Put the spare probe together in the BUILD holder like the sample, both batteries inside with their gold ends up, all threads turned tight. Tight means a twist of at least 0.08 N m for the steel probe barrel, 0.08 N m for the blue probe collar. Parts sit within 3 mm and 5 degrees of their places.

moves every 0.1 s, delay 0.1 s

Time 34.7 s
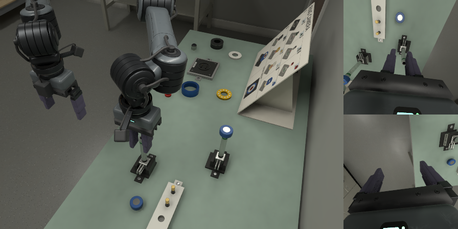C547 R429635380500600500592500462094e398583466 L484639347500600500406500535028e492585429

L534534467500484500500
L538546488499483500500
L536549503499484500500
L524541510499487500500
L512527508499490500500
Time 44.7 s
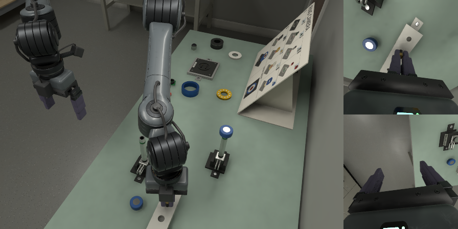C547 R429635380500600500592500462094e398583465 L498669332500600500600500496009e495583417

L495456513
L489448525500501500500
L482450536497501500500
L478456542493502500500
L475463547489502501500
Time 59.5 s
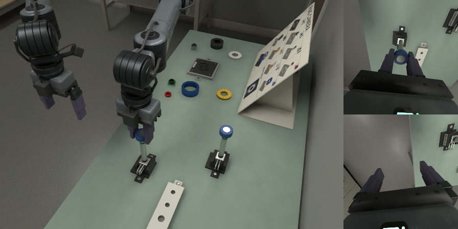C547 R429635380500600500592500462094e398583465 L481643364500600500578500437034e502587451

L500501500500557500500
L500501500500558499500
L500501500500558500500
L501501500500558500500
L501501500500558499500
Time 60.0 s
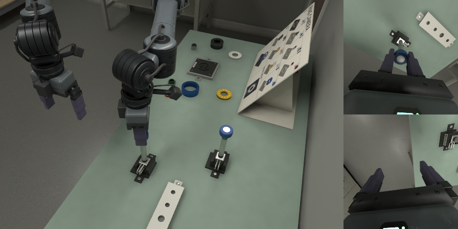C547 R429635380500600500592500462094e398583465 L481643364500600500479500402034e497587448

L501501500500557500500
L500501499500557500500
L500501500500557499500
L500501500500558500500e497499495
L500501500500558500500e501500500
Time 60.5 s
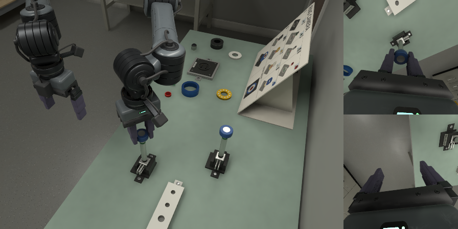C547 R429635380500600500592500462094e398583465 L481643364500600500406500465034e493587444

L500501500500556500512e501500499
L500501500500548500500e499500498
L500501499500537500500
L500501500500521500500
L500501500500507500500
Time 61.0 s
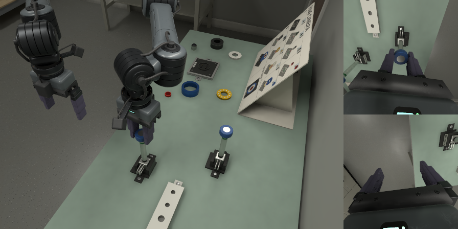C547 R429635380500600500592500462094e398583465 L481643364500600500420500560042e491586442

hold
hold
L500499499
hold
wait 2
L500500500500477500500
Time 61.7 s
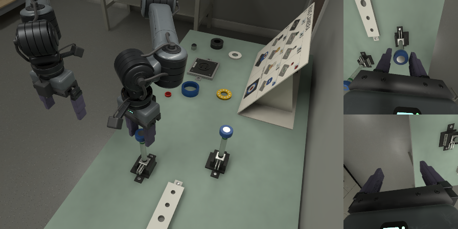C547 R429635380500600500592500462094e398583465 L481643363500600500421500562046e491586442

L500500500500453500500
L501501501500446500500
L500500501500446500500
L500500500500445500500
L500500500500445500500
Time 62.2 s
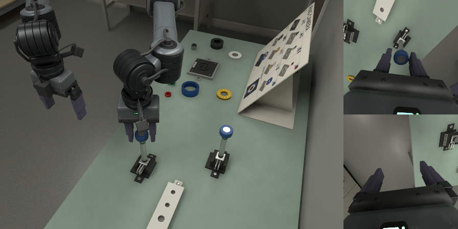C547 R429635380500600500592500462094e398583465 L481643364500600500402500478046e496587447

L500500500500446500500
L500500500500446500500
L500500500500446499500
L500500500500446499500
L500500500500446500500
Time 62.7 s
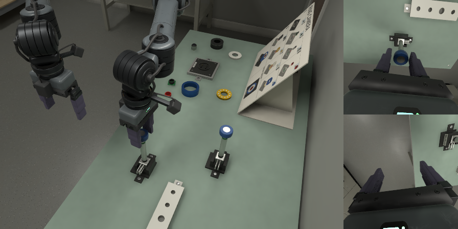C547 R429635380500600500592500462094e398583465 L481643364500600500471500404046e501587450

L500500501500445500500
L500500500500446500500
L500500500500446500500
L500500500500446500500
L500500500500446499500
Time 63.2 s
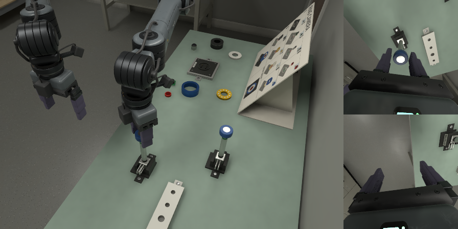C547 R429635380500600500592500462094e398583465 L481643364500600500569501428046e505587451

L500500500500446499500
L500500500500446500500
L500500500500445500500
L500500500500446500500
L501500500500446500500
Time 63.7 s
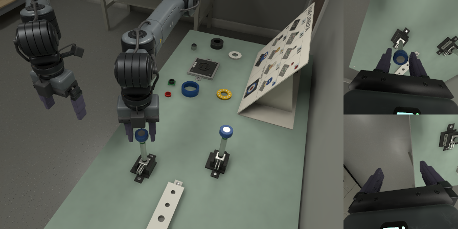C547 R429635381500600500592500462094e398583465 L481643364500600500599500514046e508587449

L500500500500446500500
L500500499500446500500e506500485
L500500499500446500500
L500500500500446500500
L500500501500445500500
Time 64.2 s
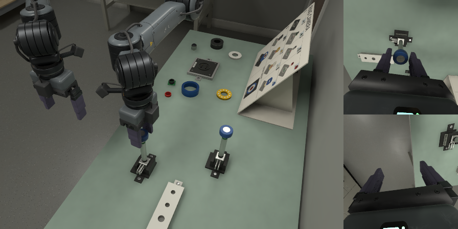C547 R429635380500600500592500462094e398583465 L482643364500600500537500593046e510587443

L500500500501445500500
L500500499501446500500e503499492
L500500500500446499500e501499500
L500500501500447499478e501499501
L500500500500453500500
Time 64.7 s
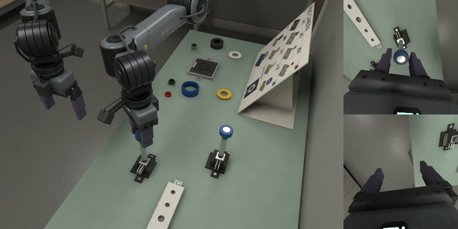C547 R429635380500600500592500462094e398583465 L481643364500600500437500578046e512587438

L500500500500463500500e500501499
L500500500500479500500
hold
hold
hold
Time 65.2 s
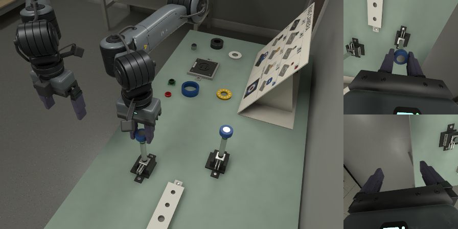C547 R429635381500600500592500462094e398583465 L482643364500600500406500533034e512586438

hold
hold
L500500499500523500500
L500500499500547500500
L500500500500554501500
L500500501499554501500
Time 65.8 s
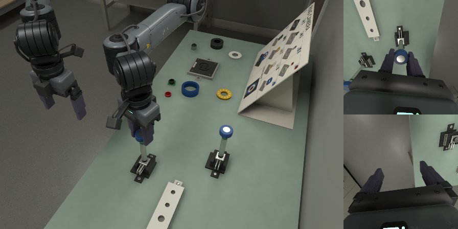C547 R429635380500600500592500462094e398583465 L482643364500600501438500578034e511587442

L500500500499555500500
L499500500500554500500
L500500500501554500500
L500500501500554501500
L500500501500554501500
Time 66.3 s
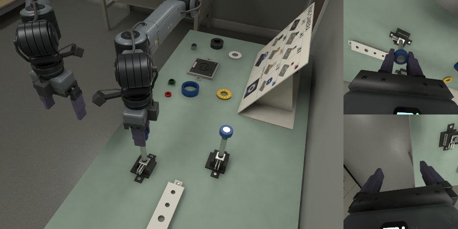C547 R429635380500600500592500462094e398583465 L482643363500600500528500596034e509587447

L500500501501554500500
L500500500501555500500
L500500501501555500500
L500500501500554500500
L500500501500554500500
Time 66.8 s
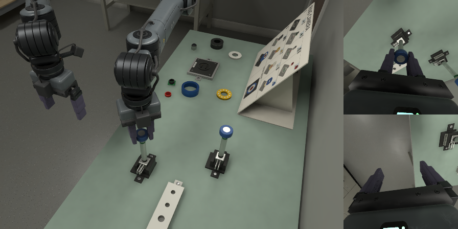C547 R429635380500600500592500462094e398583465 L481643364500600499597500523034e506587451

L500500500501554499500
L500500500501555499500
L501500500501555500500
L501500501500554500500
L501500501500554500500
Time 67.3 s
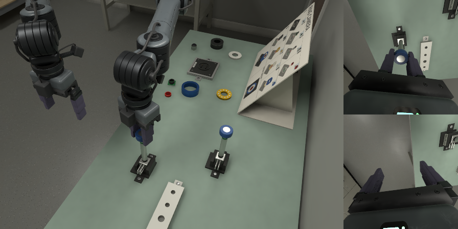C547 R429635380500600500592500462094e398583465 L481643364499600500560500420034e501587451

L501500500500555499500
L500500500500554499500
L501500500500554499500
L501500500500554500500
L501500500500554500500
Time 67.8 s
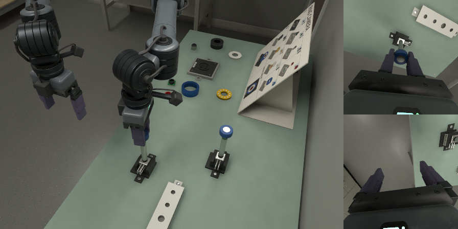C547 R429635380500600500592500462094e398583465 L482643364499600500460500408034e497587448

L500500500500554499500
L500500499500555500500
L500500499500555500500
L500500500500554500500e497500497
L500500500500554500500e502501502
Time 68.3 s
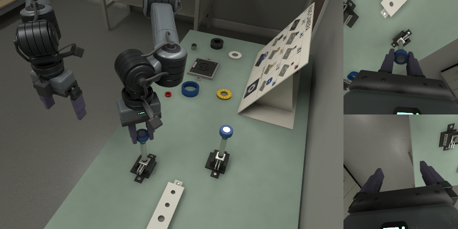C547 R429635380500600500592500462094e398583465 L482644364500600500402500480034e493586443

L500500500500553500512e500500500
L500500500500547500500
L500500500500537500500e497500497
L500500500500521500500
hold
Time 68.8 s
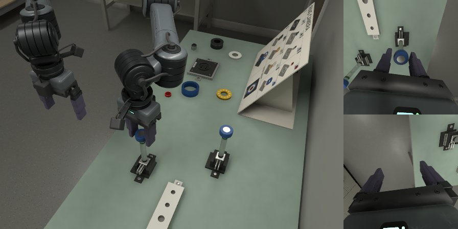C547 R429635380500600500592500462094e398583465 L482644364500600500420500560046e492587443

hold
hold
hold
L500500500500477500500
L500500500500453500500
L500500501500446500500
